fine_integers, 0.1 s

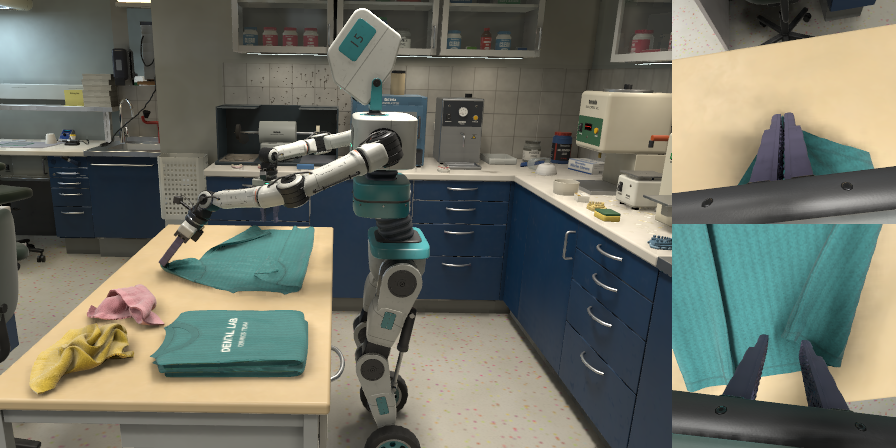R 463 -229 870, -1 0 -100, 96 -29 -1, 40. L 760 212 839, 61 0 -79, 0 -100 0, 3. Base. Camera 203 1936 1442, 0 -97 -26, -100 0 2
46338,-22899,86968,-25162,-18745,81,3986,75969,21193,83896,-29707,-16,-10181,315,0,0,0

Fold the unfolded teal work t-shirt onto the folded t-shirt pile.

47328,-22400,85868,-25920,-17771,-31,3986,75989,21225,83905,-29709,1,-10192,44,-5,1,0
